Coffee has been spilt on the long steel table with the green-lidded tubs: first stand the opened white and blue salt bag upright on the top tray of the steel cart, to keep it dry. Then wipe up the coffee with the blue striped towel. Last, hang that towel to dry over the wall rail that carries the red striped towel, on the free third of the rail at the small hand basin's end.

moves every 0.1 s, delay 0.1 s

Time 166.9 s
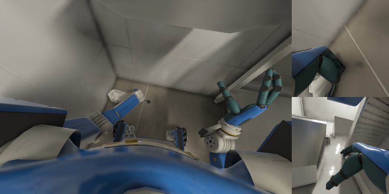C565 R572573298489466594556420478096t515488623i521606624m504606625e562609180 L480717352473596489504489401000t521456580i518454624m506457574e453622276 E507564

L511505495i499496501
L507505496
Li499496501
Li499495502
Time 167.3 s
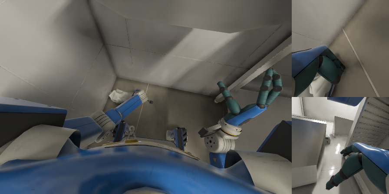C565 R572573298489466594556420478096t515488623i521606624m504606625e562609180 L484717351473596489504489401000t521456580i517454624m506457574e455622277 E507564

hold
hold
L503498496i499494502
L502490497
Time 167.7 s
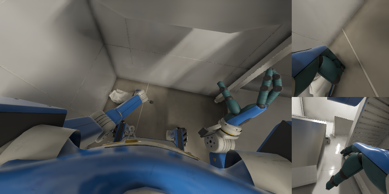C565 R572573298489466594556420478096t515488623i521606624m504606625e562609180 L484717351473596488504489401000t521456580i517453624m506457574e455622277 E507564

L497482499501503496500
L491476502504506492500i500502499e465507481
L489477501505508490500i501504499e456505484
L490479501505508491500e460501488
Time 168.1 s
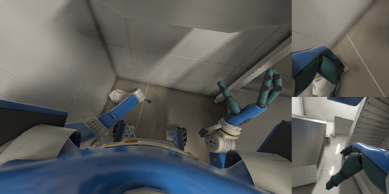C565 R572573298489467594556420478096t515488623i521606624m504606625e562609179 L483710351480598492498492400000t521456580i517450625m506457574e448624271 E507564

L494487500503506494500
hold
hold
L499499500
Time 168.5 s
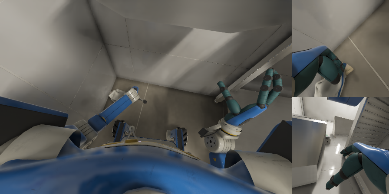C565 R572573298489467594556420478096t515488623i521606624m504606625e562609179 L481706351487599497491495401000t521456580i517452625m506457574e437624267 E507564

hold
Lt500500501i499499500
L500499500t499501513i499487503m500499507
Lt497514535i499470505m499493527
Lt494541541i500452501m498467545
Lt495552527i503457498m498444540
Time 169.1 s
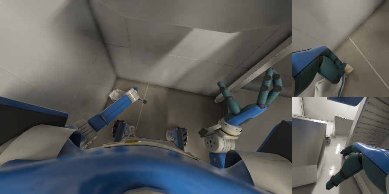C565 R572573298489467594556420478096t515488623i521606624m504606625e562609179 L481706351487599497491495401000t520458597i516441627m506456586e437624268 E507564

Lt497541508i502474497m499446521
Lt500519499i504486497
Lt500507498i503492498
Lt500503499
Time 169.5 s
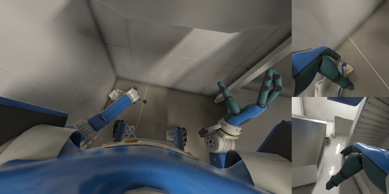C565 R572573298489467594556420478096t515488623i521606624m504606625e562609179 L481706351487599497491495401096t515509624i519399626m504397626e437624268 E507564

hold
hold
Lt500501500
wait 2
L502501500501500500500t500498501i500503501m500502500
L503503499t500488502i500512501m500511500e499499503
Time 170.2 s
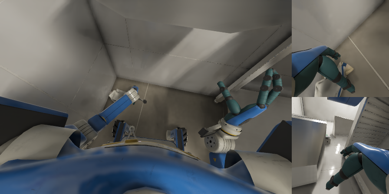C565 R572573298489467594556420478096t515488623i521606624m504606625e562609179 L481706351487599497491495401096t515513623i521395625m504394626e437624268 E507564

L504504499502499500500e499499505
L504504499t500487500i500510499m500511499e499499505
L505504499502499500500t500490499i500509499m500511499e503500503
L505504499t500490500i500511500m500512500
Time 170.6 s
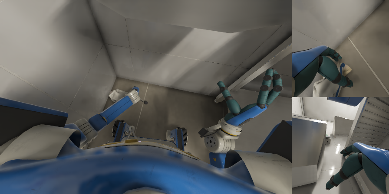C565 R572573298489467594556420478096t515488623i521606624m504606625e562609179 L483708350486599498492497400077t515500625i521408626m504406625e437624269 E507564

L505505499502500500500t500488500i500512500m500512500
L504505499502500500500t500488500i500512500m500512500
L504504499502499500500t500490500i500512500m500512500
L504504499t500491500i500512500m500512500
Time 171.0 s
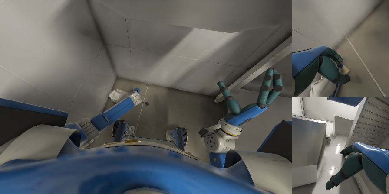C565 R572573298489467594556420478096t515488623i521606624m504606625e562609179 L484710350486599501492500400048t515486625i521423625m504421625e439624269 E507564

L504505499502499500500t500491500i500507500m500512500
L503506499t500490500i500506500m500505500
L502506499t500496500m500504500
L501505500t500496500
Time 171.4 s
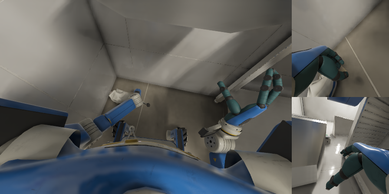C565 R572573298489467594556420478096t515488623i521606624m504606625e562609179 L486712350486599503494502400025t515474625i521434626m504435625e442624269 E507564

L501505500t500497499i500503499
L500504500t501490497i500507498m500504499
Lt500497499i500502499m500501499
Lt500494499i500503499m500502499
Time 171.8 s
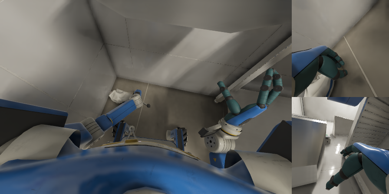C565 R572573298489467594556420478096t515488623i521606624m504606625e562609179 L486715350486599503494502400015t516468624i521439625m504437625e444624270 E507564

L500499500t499504502i500496502m500498501
Li500496501
hold
L497499501i500499500
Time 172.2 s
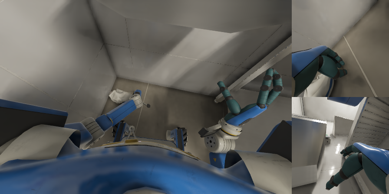C565 R572573298489467594556420478096t515488623i521606624m504606625e562609179 L486715350486599503494502400016t515469625i521438625m504437625e444624270 E507564

L492499502
L487498503
L485498503
L485499503
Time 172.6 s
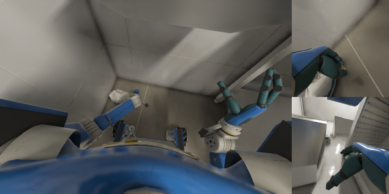C565 R572573298489467594556420478096t515488623i521606624m504606625e562609179 L483715351486599503494502400018t515470625i521437625m504437625e442624270 E507564

L486499503
L485499503
L486499503
L486499503
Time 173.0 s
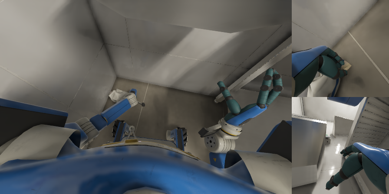C565 R572573298489467594556420478096t515488623i521606624m504606625e562609179 L477715352486599503494502400018t515470625i521437625m504437625e438624270 E507564

L486499503
L492497502
L504494501
L513489500
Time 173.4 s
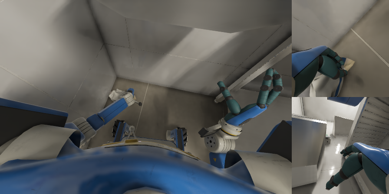C565 R572573298489467594556420478096t515488623i521606624m504606625e562609179 L473715353486599503494502400018t515470625i521437625m504437625e435624270 E507564

L517484500
L516482500
L515482500
L510487500
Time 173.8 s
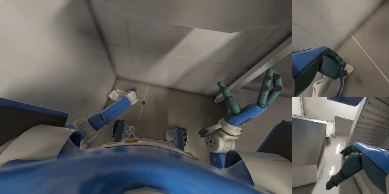C565 R572573298489467594556420478096t515488623i521606624m504606625e562609179 L479709353486599503494502400018t515470625i521437625m504437625e437624269 E507564

L505493500
hold
hold
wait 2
L499502502500499497500t500505500i500495500m500495500
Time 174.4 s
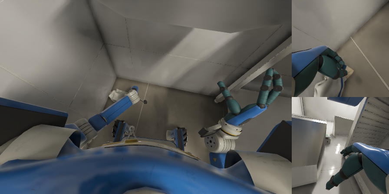C565 R572573298489467594556420478096t515488623i521606624m504606625e562609179 L481707353486599503494502400018t515470625i521437625m504437625e437624269 E507564

L497506504500497494500t500508500i500492500m500492500
L496509505501496492500
L497509504501495492500
L498509503
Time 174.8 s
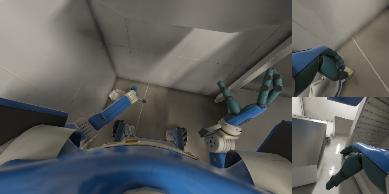C565 R572573298489467594556420478096t515488623i521606624m504606625e562609179 L480710355494600503498503400032t515477625i521430625m504429625e437624269 E507564

L499510502500498497500
L500509502
L500508501
L500505500
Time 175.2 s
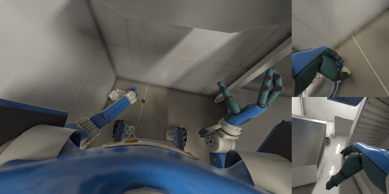C565 R572573298489467594556420478096t515488623i521606624m504606625e562609179 L480714355498600503501503400033t515478625i521429625m504429625e439624270 E507564

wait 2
L500498500
hold
L500499500
L500501500
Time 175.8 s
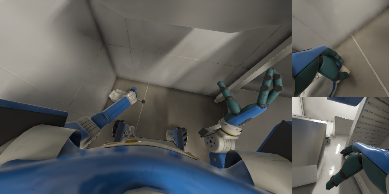C565 R572573298489467594556420478096t515488623i521606624m504606625e562609179 L480715355498600503501503400033t515478625i521429625m504429625e440624271 E507564

L500502500
L500502500
L500502500
L500502500
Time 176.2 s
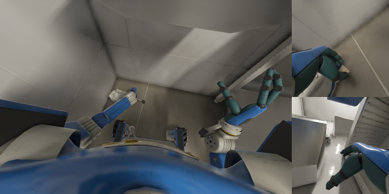C565 R572573298489467594556420478096t515488623i521606624m504606625e562609179 L480716355498600503501503400034t514478625i521429625m504429625e441624271 E507564

L500503500
Lt501499500
L500502499t502498499
L499502498
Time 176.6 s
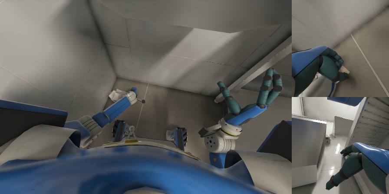C565 R572573298489466594556420478096t515488623i521606624m504606625e562609179 L480716356498600502500502400035t514479625i521429625m504429625e441624272 E507564

Lt503497500
Lt503497500
hold
Lt503497500
L500502500498500499500t503496500
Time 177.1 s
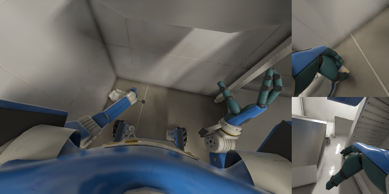C565 R572573298489466594556420478096t515488623i521606624m504606625e562609179 L480716356498600502500502400034t514479624i521429625m504429625e441624272 E507564

L499503500497500498500
L499502500497500498500
hold
Lt499500500
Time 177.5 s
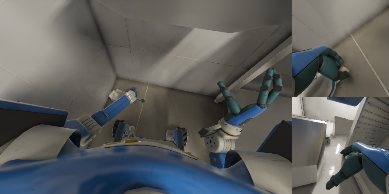C565 R572573298489466594556420478096t515488623i521606624m504606625e562609179 L480716356500600499500499400031t517475624i521429625m504430625e441623273 E507564

L500503498t499502500
Lt498502500
Lm501499501
hold
Lm501498501
hold
Lt500495500i500504500m500504501
hold
Lt500495500i500505500m500504500
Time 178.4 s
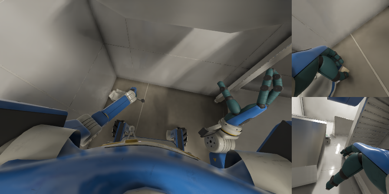C565 R572573298489466594556420478096t515488623i521606624m504606625e562609179 L480716356500600500500500400031t515476624i521430625m504430625e441623273 E507564

Lt500496500i500504500m500499500
Lt500496500i500504500
Lt500496500i500505500
Lt500496500
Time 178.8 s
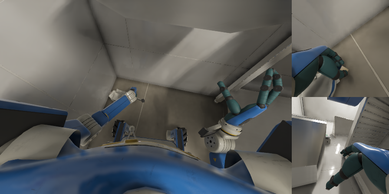C565 R572573298489466594556420478096t515488623i521606624m504606625e562609179 L480716356500600500500500400022t515471624i521435626m504432625e441623274 E507564

Lt500496500i500506499
L499503497t500496500i500507499
Lt500496500i500508499
Lt500496500
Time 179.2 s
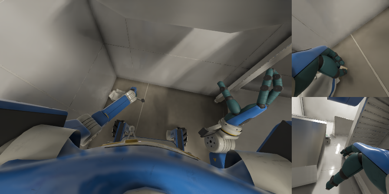C565 R572573298489466594556420478096t515488623i521606624m504606625e562609179 L480716357500600500500500400017t515466624i521437626m504431625e441623274 E507564

Lt500496500i500508499
Lt500496500i500508499
L499504497t500496500i500508499
Lt500496500i500508499
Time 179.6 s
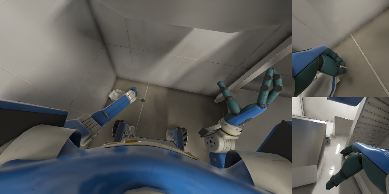C565 R572573298489466594556420478096t515488623i521606624m504606625e562609179 L480716357500600500500500400010t515461625i521441626m504431625e441623274 E507564

Lt500494500i500509499
Li499509498
L500503496t500496499i499509497
Lt501494497i499510496m500503499
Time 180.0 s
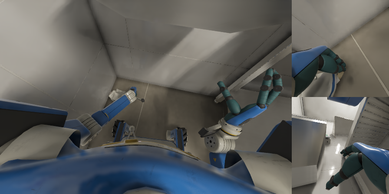C565 R572573298489466594556420478096t515488623i521606624m504606625e562609179 L480716357500600500500500400003t515457625i522445627m504431625e441623274 E507564

L499503497t503482492i498515494m500507498
Lt505471485i497522490m500511497
Lt506470483i497524488m500509497
L498503498t507473485
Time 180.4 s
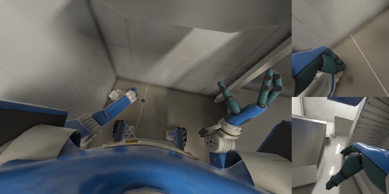C565 R572573298489467594556420478096t515488623i521606624m504606625e562609179 L481716356500600499500499400000t512451622i521449626m504437623e441623274 E507564

hold
Li498516491
Lt508477487
L499503499
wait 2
L499502498
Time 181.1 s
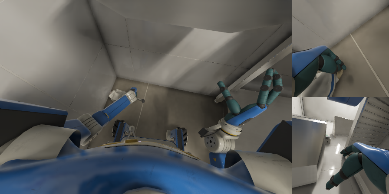C565 R572573298489466594556420478096t515488623i521606624m504606625e562609179 L480717356500600499500499400000t511448621i520457623m504436623e441623274 E507564

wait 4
L498495499
L499488499
L501481499500499500500
L503476498500499501500
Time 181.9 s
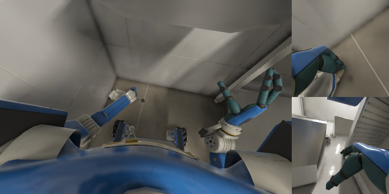C565 R572573298489467594556420478096t515488623i521606624m504606625e562609179 L480715356500600499500499400000t511447621i520457623m504436623e440623272 E507564

L506475497501498503500
L508475497502497504500e496500496
L510476496502496505500e496499500
L510476496502496506500e499500501
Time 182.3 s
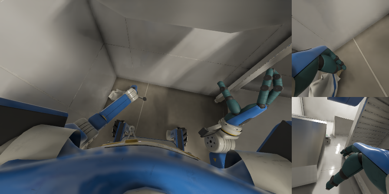C565 R572573298489467594556420478096t515488623i521606624m504606625e562609179 L482706355497600500503500400000t511447621i520457623m504436623e437624269 E507564

L511477495502496505500e504501498
L511476495502497505500e503500501
L510478496501497505500e500498506
L508481497501497504500e501499506
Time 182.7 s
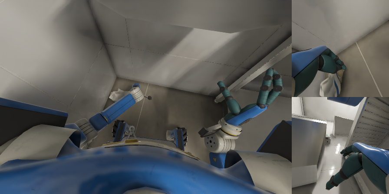C565 R572573298489467594556420478096t515488623i521606624m504606625e562609179 L486697353490599503508503400000t511447620i520457623m504436623e437624269 E507564

L506488498e502500503
hold
L500498500500500501500
hold
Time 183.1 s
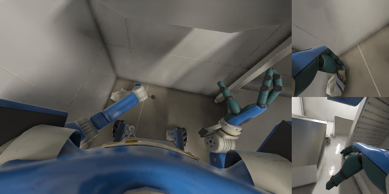C565 R572573298489467594556420478096t515488623i521606624m504606625e562609179 L488692352486599503511505401000t511447620i520457623m504436623e438624271 E507564

hold
hold
hold
L503490499502500500500
L507480498504499501500
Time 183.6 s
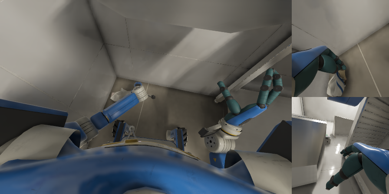C565 R572573298489467594556420478096t515488623i521606624m504606625e562609179 L488692352485599503511505401000t511447620i520457623m504436623e438624271 E507564

L510470497505499501500
L511464496506499502500
L512460496507498502500e499499501
L513460496507498502500e496496510
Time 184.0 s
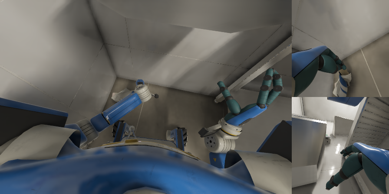C565 R572573298489467594556420478096t515488623i521606624m504606625e562609179 L492680351484598510512512401000t511447620i520457623m504436623e438624269 E507564

L512459497508498502500e498496511
L512461496507499503500e503499506
L513460496507498503500e508500504
L513460496507498502500
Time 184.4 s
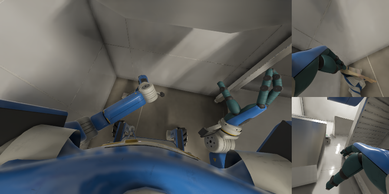C565 R572573298489467594556420478096t515488623i521606624m504606625e562609179 L497664350480596520513523404000t511447620i520457623m504436623e438623271 E507564

L513460496507498502500
L512461496507499502500
L513461497507499502500
L512462497507499502500
